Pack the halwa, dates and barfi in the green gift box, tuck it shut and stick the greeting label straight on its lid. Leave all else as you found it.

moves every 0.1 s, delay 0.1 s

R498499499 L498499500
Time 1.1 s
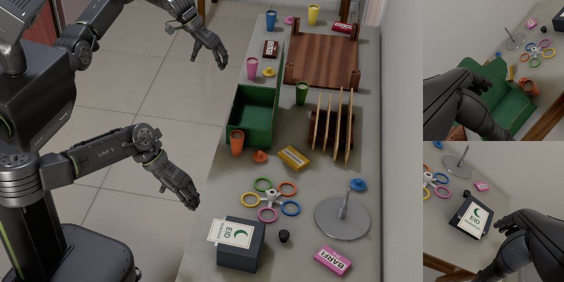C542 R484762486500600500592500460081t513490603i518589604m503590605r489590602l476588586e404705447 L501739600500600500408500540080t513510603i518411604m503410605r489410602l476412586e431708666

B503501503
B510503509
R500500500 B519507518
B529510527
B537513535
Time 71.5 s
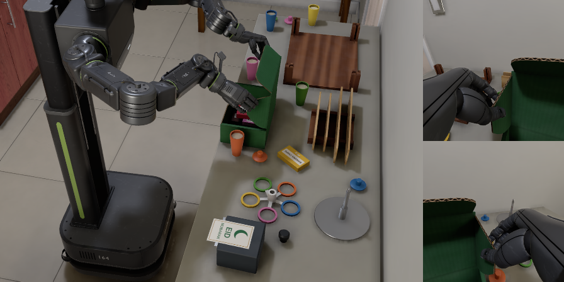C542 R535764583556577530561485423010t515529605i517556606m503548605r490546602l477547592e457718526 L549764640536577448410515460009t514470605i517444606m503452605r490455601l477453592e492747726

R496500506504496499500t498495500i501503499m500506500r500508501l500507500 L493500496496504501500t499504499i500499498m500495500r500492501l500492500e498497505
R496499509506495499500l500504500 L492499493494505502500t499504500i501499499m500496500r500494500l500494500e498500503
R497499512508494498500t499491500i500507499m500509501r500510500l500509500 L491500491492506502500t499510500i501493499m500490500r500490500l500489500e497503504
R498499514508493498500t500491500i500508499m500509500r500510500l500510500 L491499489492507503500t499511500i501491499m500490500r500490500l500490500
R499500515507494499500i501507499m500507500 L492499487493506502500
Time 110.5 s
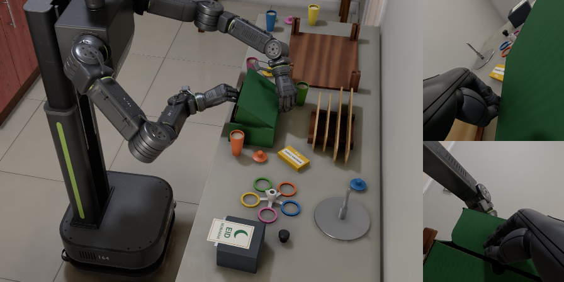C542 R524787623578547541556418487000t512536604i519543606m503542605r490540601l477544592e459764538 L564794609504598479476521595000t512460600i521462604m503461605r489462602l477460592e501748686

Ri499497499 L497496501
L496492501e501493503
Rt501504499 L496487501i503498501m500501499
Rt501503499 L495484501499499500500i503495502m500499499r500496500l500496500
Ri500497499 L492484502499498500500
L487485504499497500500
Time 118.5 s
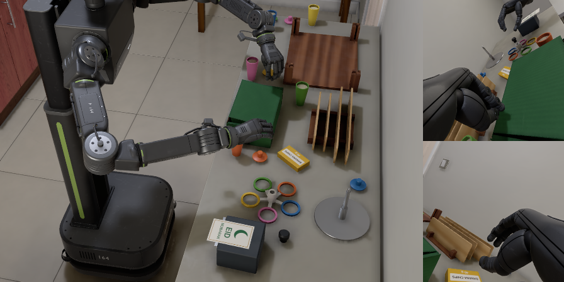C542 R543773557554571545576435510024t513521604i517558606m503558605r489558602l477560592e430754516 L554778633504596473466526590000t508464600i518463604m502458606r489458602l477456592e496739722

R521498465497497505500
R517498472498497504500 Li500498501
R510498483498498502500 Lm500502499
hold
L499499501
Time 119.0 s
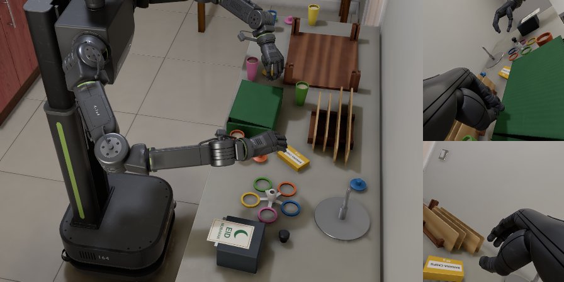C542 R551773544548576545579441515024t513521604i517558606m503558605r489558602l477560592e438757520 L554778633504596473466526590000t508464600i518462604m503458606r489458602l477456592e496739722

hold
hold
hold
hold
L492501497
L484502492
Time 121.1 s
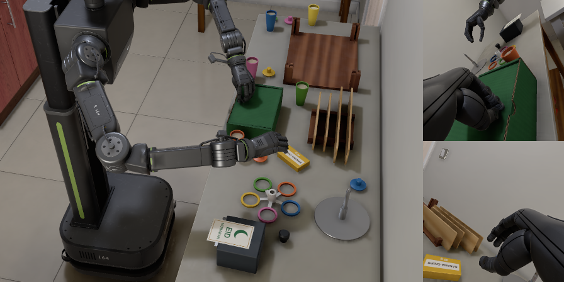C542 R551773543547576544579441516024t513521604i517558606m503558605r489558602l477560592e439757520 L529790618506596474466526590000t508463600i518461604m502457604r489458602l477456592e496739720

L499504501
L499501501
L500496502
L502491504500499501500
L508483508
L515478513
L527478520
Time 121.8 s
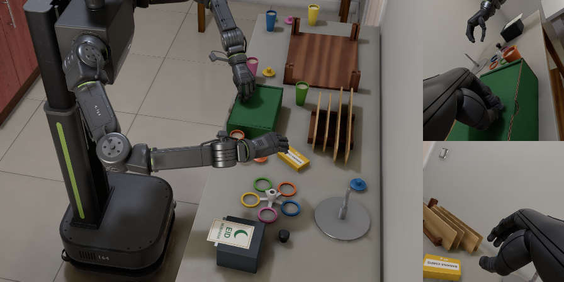C542 R551773543547576544579441516024t513521604i517558606m503558605r489558602l477560592e439757520 L530788619505596474466526590000t508463600i518461604m502457606r489458602l477456592e496738721

L538480526
L547482529
L549485531
L543488527
L532491521
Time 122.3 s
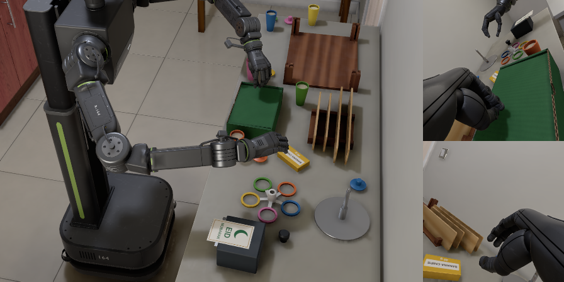C542 R551773543547576544579441516024t513521604i517558606m503558605r489558602l477560592e439757520 L545780629505597474465526590000t508463600i518461604m502457606r489458602l477456592e495737723

L519495513
hold
hold
L500499501
Lm501502499e502497497
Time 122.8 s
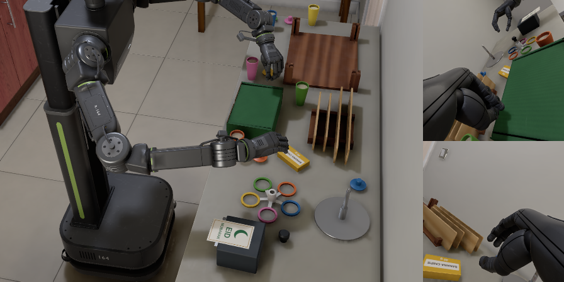C542 R551773543547576544579441516024t513521604i517558606m503558605r489558602l477560592e438757520 L553778634505596474465526590000t508463600i518461604m502457606r489458602l477456592e496738722

hold
hold
hold
B500500499
B500500492
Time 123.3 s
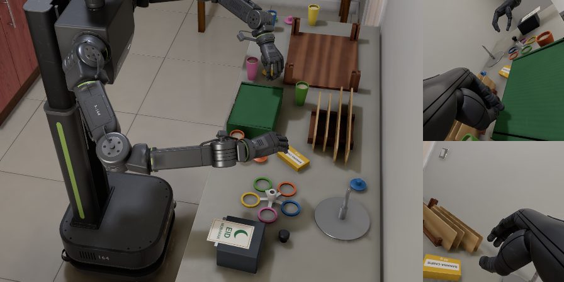C542 R551773543547576544579441516024t513521604i517558606m503558605r489558602l477560592e438757520 L554778634505596474465526590000t508463600i518461604m503457606r489458602l477456592e496737722

B501500478
B502500462
B502499449
B502499440
B502499433
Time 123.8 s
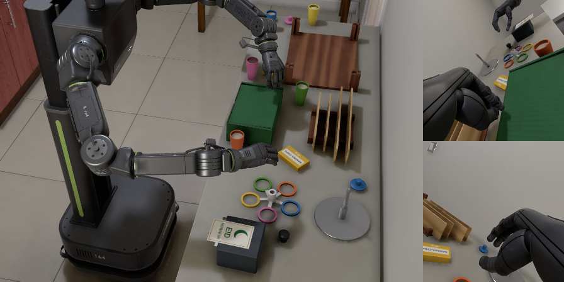C542 R541773527552576539581441508024t513521604i517558606m503558605r489558602l477560592e426757517 L553778618502596474475526593000t508463600i518461604m503457606r489458602l477456592e504737711

B502500430
B502500432
B502499437
R500499502 B502499446
B502500458
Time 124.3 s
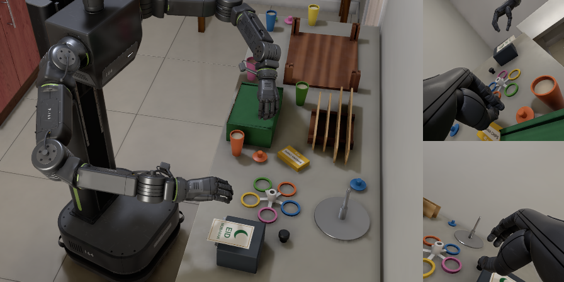C542 R508773495560576525580441487024t513521604i517558606m503558605r489558602l477560592e395757514 L543778580495597474499526597000t508463600i518461604m503457606r489458602l477456592e520737683

B501500473
Lm500503499 B500500488
hold
hold
hold
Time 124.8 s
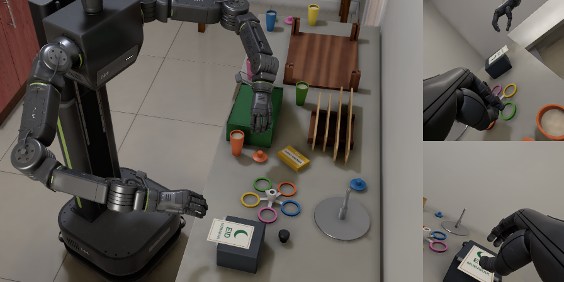C542 R495773486562576519578441480024t513521604i517558606m503558605r489558602l477560592e384757515 L537778567493597475508526596000t508464600i518461604m503457606r489458602l477456592e523737672

Lt499499500
hold
hold
hold
R499503502499500497500
R499508501498500494500
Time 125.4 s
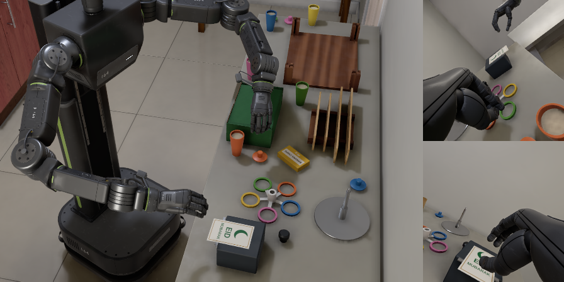C542 R496773486562576519578441480024t513521604i517558606m503558605r489558602l477560592e384757515 L537778567493596475508526596000t508463601i518461604m503457606r489458602l477456592e523737672

R498516501497500489500
R496523500496500484500
R496530500495500480500
R496534499494501478500t500503500i500496500m500497500r500497500l500497500
R499534497495502480500i500498500m500499500r500496500l500496500
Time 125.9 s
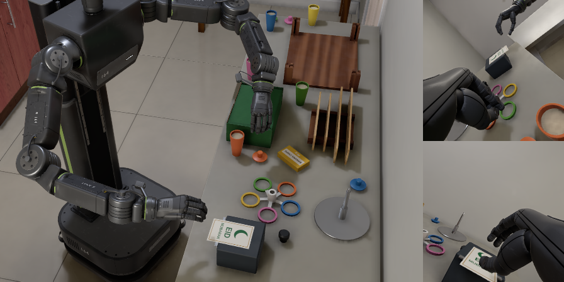C542 R495779486573566517568429483024t513521604i517558606m503558605r489558602l477560592e385768520 L537778567493596475508526596000t508463601i518461604m503457606r489458602l477456592e523737672

R503532497496502484500t501508498i500495498m500498499
R511525496497501489500t500501500i500499500m501500500
R517519496t500505499i500496499m500498500
R520510496t500510498i500494499m500497500 Lm500502499
R520505497t500499500i500501500m500501500 Lt499500499
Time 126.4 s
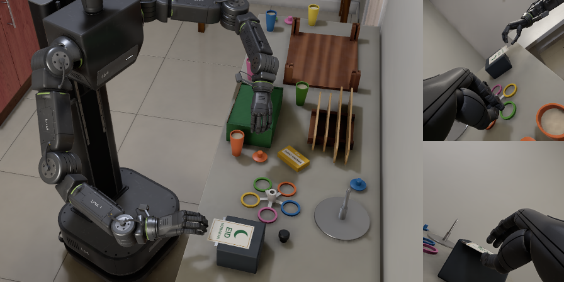C542 R498791484585550513552416486016t513526604i517553605m504555605r489554602l477556592e396780530 L537778567493596475508526596000t508463601i518461604m503457606r489458602l477456592e523737672

R517501497t500503499i500498500m500499500
R512500498t499494502i500504501 Lm501502499
R507499499i500502501
hold
Lt499499500
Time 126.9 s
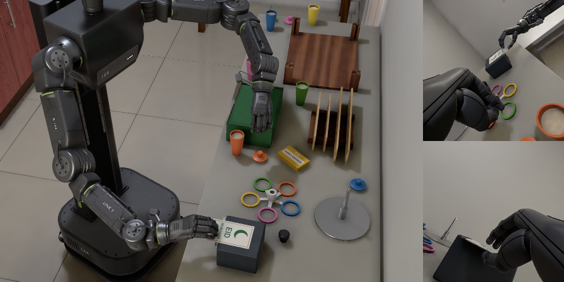C542 R505792482586550513551415486013t512527604i517553605m503553605r489554602l477556592e405778530 L537778567493596475508526596000t508464600i518461604m503457606r489458602l477456592e523737672

Rt500503500i500497500m500498500r500497500l500497500
Rt500506500i500494500m500496501r500495500l500495500
Ri500494500r500495500l500495500
Rt500505500i500494500m500495500r500495500l500495500
Rt500505500i500494500m500494500r500495500l500495500
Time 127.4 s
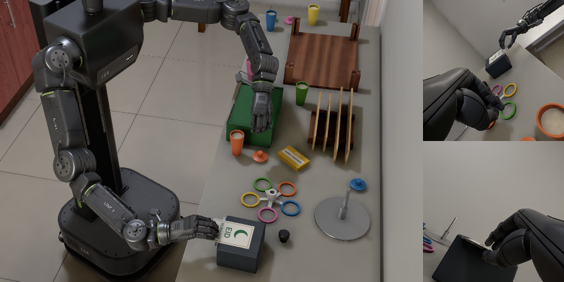C542 R505792482586550513551415486005t512531605i517548606m503550606r489549602l477551592e405778530 L537778567493596475508526596000t508464600i518461604m503457606r489458602l477456592e523737672

Rt500505500i500494500m500494500r500499500l500495500
Rt501505499i500497499m500498499r501498499l500493500
Rt502512495i500495497m500497497r501497499l500495500
Rt502518492i499492496m501495496
Rt502518492i499491496m501494497r500497499
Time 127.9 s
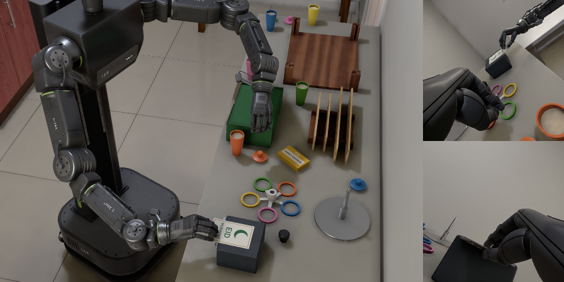C542 R505792482586550513551415487000t513534605i518544605m503548606r490548602l477544592e405778530 L537778567493596475508526596000t508464600i518461604m503457606r489458602l477456592e523737672

Ri499491496m500493497r500496498
Rl501497499
hold
R499499501r501497499
R500496501
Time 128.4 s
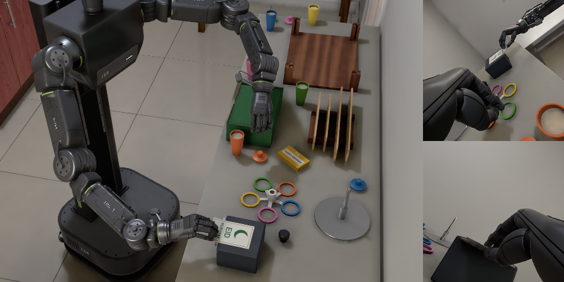C542 R505791482586550513551415487000t512535604i517544605m503547605r489547602l477543592e405778530 L537778567493596475508526596000t508464600i518461604m503457606r489458602l477456592e523737672

R501490500
R502484500
R503477500
R504472500
R506466499t501509497i500493498m501498499r500501500l499500500
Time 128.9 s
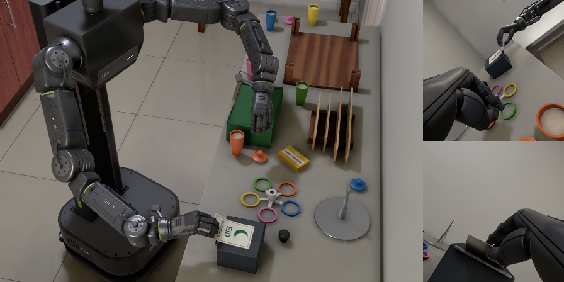C542 R506787482586550513551415487000t512536603i517544605m503545605r490544601l478541591e404777529 L537778567493596475508526596000t508464600i518461604m503457606r489458602l477456592e523737672

R508461498i499492497r500501500
R508456499t501508497i499492497
R508453499m500497498
R505459499
R503468500
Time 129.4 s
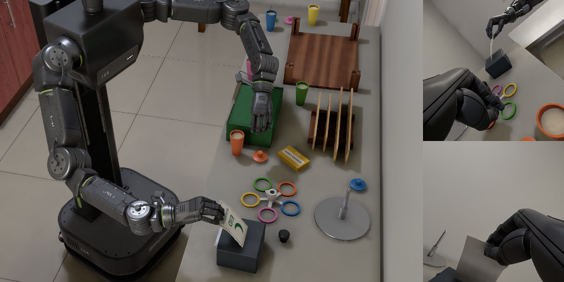C542 R510771481586550513552415487000t513536604i517544605m503546605r490545601l477541591e404771524 L537778567493596475508526596000t508464600i518461604m503457606r489458602l477456592e523737672

R501480501
hold
R500495501
hold
hold
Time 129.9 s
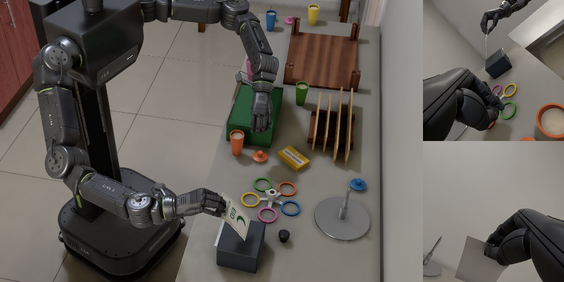C542 R510765481586550513551415486000t512536604i517544605m503546605r490545601l477541591e403768522 L537778567493596475508526596000t508464600i518461604m503457606r489458602l477456592e523737672

hold
R500499507 L500499507500499500500
R502499514 L502499514500498500500
R504499527 L505499527500495500500
R506499539e489513506 L509499539500493500500
